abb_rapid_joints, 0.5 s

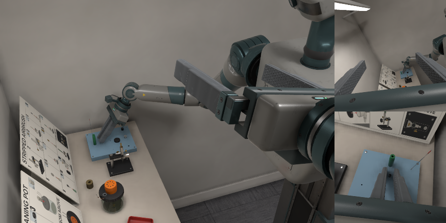R joints -8 39 25 85 -123 61 -31, 514 -653 44, 60 6 -80, 9 -100 0, 17. L joints 102 71 -50 107 -23 65 -42, 418 239 842, 7 -98 -16, -97 -3 -24, 128. Torso joints 843. Base. Camera 629 604 1078, -26 -77 -59, -95 32 0
T_ROB_R: MoveAbsJ [-8.3,39.3,24.7,85.4,-122.6,61.4,-31.5], vmax, fine, tool0;
T_ROB_R: g_MoveTo 16.6;
T_ROB_L: MoveAbsJ [101.6,71.2,-49.9,106.6,-23.3,65.4,-42.0], vmax, fine, tool0;
T_ROB_L: g_MoveTo 128.0;
Set_torso [843.0];
Set_base [0.0,0.0,0.0];

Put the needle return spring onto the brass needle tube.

T_ROB_R: MoveAbsJ [-10.0,40.4,26.1,91.4,-123.9,64.6,-25.6], vmax, fine, tool0;
T_ROB_R: g_MoveTo 0.0;
